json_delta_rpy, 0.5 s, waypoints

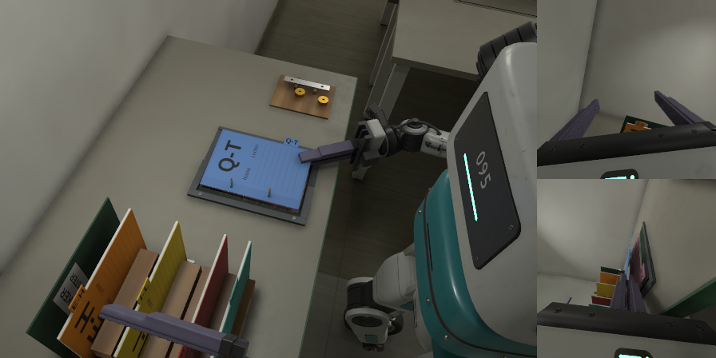R 334 -248 35, 91 41 -5, -1 -9 -100, 5. L 523 277 297, 99 -16 -4, -12 -89 44, 128. Base. Camera 379 325 735, 3 -59 -81, -99 -14 6

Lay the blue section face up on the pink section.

{"right": {"position": {"x": -5.7, "y": -2.8, "z": 2.0}, "rotation": {"roll": 0.0, "pitch": -0.4, "yaw": 0.2}, "grip": 0.13}, "left": {"position": {"x": -0.4, "y": -0.3, "z": -0.4}, "rotation": {"roll": 0.0, "pitch": 0.0, "yaw": -0.5}}}
